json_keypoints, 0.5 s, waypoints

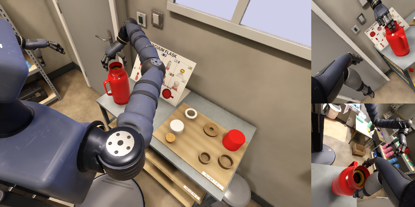R 582 31 267, 0 0 -100, -59 81 0, 87, tips 15 -5 124, 23 98 125, 6 97 126, -10 40 66, -22 39 60. L 529 364 290, 21 -15 -97, -79 55 -26, 96, tips 15 12 123, 21 -106 124, 4 -106 125, -13 -107 122, -28 -104 102. Camera -62 -322 817, 62 12 -78, 23 -97 3
{"right": {"points": [582.2, 30.9, 387.2, 613.5, -12.0, 267.0, 550.0, 74.3, 267.4], "thumb": [14.8, -4.5, 124.2], "index": [23.5, 97.8, 125.1], "middle": [6.1, 97.4, 125.6], "ring": [-9.8, 40.1, 65.7], "little": [-21.6, 39.3, 59.6]}, "left": {"points": [503.9, 381.3, 406.1, 483.3, 395.6, 275.2, 575.3, 331.6, 305.1], "thumb": [15.1, 12.0, 123.1], "index": [21.1, -105.7, 124.2], "middle": [4.0, -106.2, 125.3], "ring": [-12.5, -106.9, 121.5], "little": [-28.1, -104.4, 102.2]}}

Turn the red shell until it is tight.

{"right": {"points": [582.2, 29.1, 387.9, 610.1, -9.2, 267.8, 553.8, 67.4, 267.9], "thumb": [14.8, 1.5, 124.2], "index": [23.5, 90.3, 125.1], "middle": [6.1, 92.4, 125.6], "ring": [-9.8, 40.2, 65.2], "little": [-21.5, 39.3, 59.7]}, "left": {"points": [503.6, 379.1, 406.9, 483.1, 393.5, 276.0, 575.1, 329.5, 306.0]}}
